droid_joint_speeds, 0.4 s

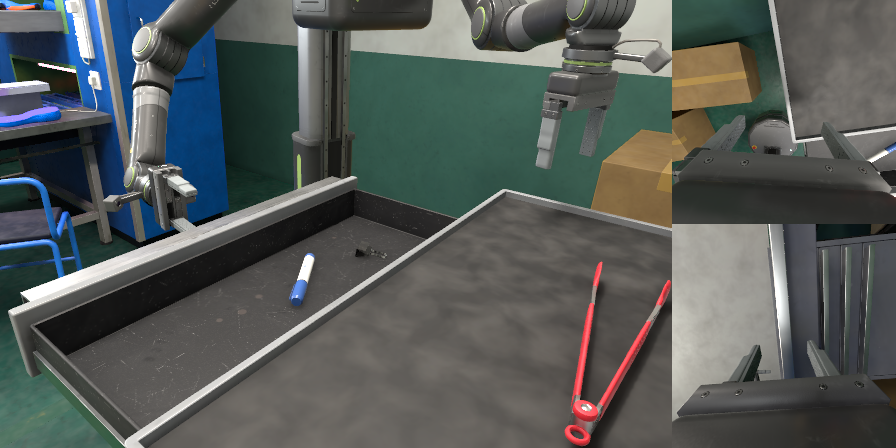R joints -38 35 70 11 60 115, 230 -513 66, 100 8 0, 0 0 -100, 66. L joints 61 -18 43 -2 -101 28, 621 -54 194, 0 0 -100, 0 -100 0, 110. Torso joints 879. Camera 992 -764 394, -73 54 -41, 59 81 2

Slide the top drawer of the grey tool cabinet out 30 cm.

done
